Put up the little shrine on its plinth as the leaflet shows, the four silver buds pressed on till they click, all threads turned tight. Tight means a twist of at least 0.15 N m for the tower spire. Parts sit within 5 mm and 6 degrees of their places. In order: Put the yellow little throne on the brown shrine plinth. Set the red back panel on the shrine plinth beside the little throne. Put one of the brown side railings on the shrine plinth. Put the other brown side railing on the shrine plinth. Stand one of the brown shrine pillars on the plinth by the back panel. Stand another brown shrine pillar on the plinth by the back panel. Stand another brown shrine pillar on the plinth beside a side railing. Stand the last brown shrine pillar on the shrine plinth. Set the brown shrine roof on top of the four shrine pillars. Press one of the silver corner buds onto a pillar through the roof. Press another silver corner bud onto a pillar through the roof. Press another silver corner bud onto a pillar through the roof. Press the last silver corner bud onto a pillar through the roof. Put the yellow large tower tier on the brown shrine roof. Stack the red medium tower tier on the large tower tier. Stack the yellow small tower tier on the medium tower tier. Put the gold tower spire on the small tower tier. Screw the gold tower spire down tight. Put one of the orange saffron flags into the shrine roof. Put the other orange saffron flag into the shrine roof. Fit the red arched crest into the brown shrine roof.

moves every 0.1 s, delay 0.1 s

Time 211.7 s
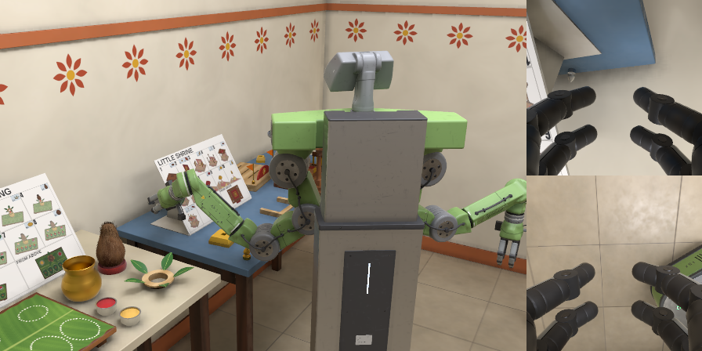C520 R711728669500600500449500414030t519477647i518523647m482523646r482477646e640684646 L411687691449557565421500438030t519523647i518477646m482477646r482522646e504697639

L479490514
L472485516
L469482515
L468479515
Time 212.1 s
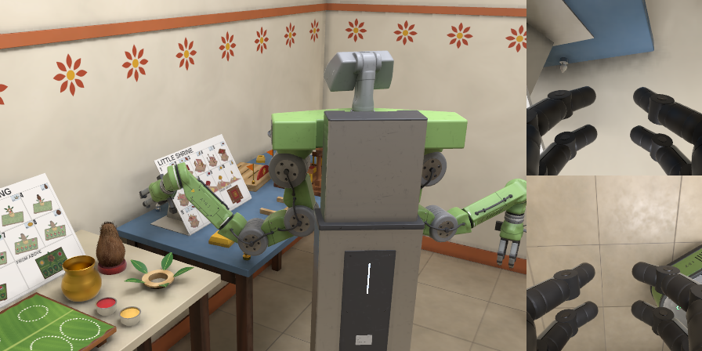C520 R711728669500600500449500414030t519477647i518523647m482523646r482477646e640684646 L402683696450557565421500439030t519523647i518477646m482477646r482522646e495694642

L467479515
L467482518
L468485521500500500500
L471489524500505501500
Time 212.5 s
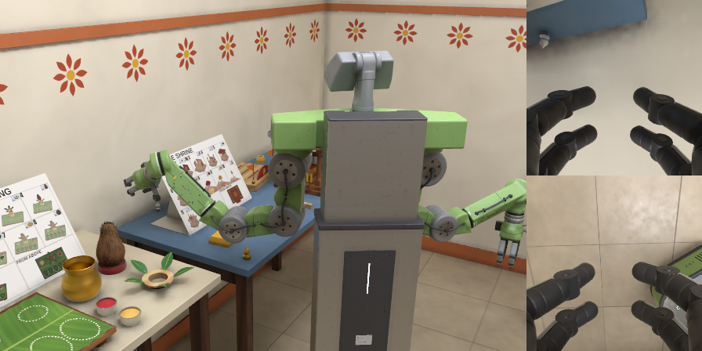C520 R711728669500600500449500414030t519477647i518523647m482523646r482477646e640684646 L387675704450558565421501439030t519523647i518477646m482477646r482522646e480685647

L474494526500511501500
L480502528501515501500
L488509529501517501500
L497517529500517500500
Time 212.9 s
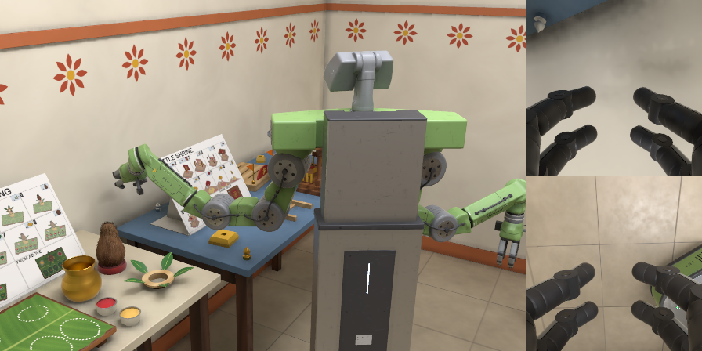C520 R711728669500600500449500414030t519477647i518523647m482523646r482477646e640684646 L377674716463558573411500454030t519523647i518477646m482477646r482522646e467676652

L504523528500517500500
L511528526501516501500
L515529524501515501500
L518529521500514500500
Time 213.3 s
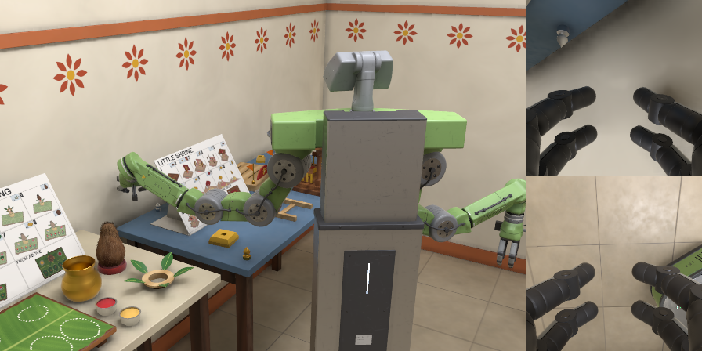C520 R711728669500600500449500414030t519477647i518523647m482523646r482477646e640684646 L380685729482557580403500478030t519523647i518477646m482477646r482522646e461673655

L519529519500514500500
L520529520500514500500
L519528520500514500500
L514524520500513500500
